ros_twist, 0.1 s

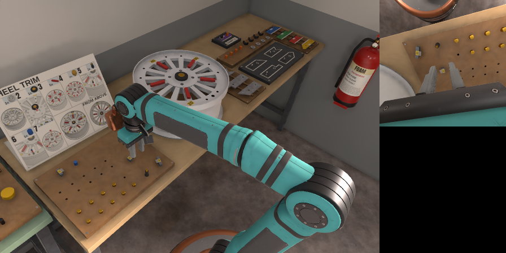R 472 72 120, 0 -1 -100, -10 99 -1, 28. Base. Camera -105 459 919, 48 -53 -70, -69 -72 8

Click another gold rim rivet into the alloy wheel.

twist: {linear: {x: -0.080, y: 0.103, z: -0.154}, angular: {x: 0.00, y: 0.00, z: 0.00}}
gripper: {position: 0.028}
cmd_vel: {linear: {x: 0.000, y: 0.000}, angular: {z: 0.00}}
